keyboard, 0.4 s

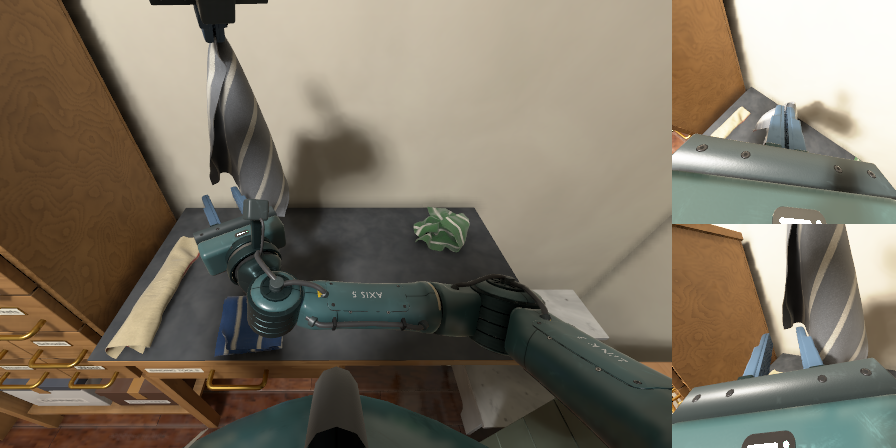R -182 266 352, -53 -10 84, 85 0 53, 34. L -154 47 415, -34 62 71, 91 1 42, 2. Base. Head 0 42. Camera 1379, 0 67 74, 100 0 0

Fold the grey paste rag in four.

R> a15 r3 w26 e3 L> z2
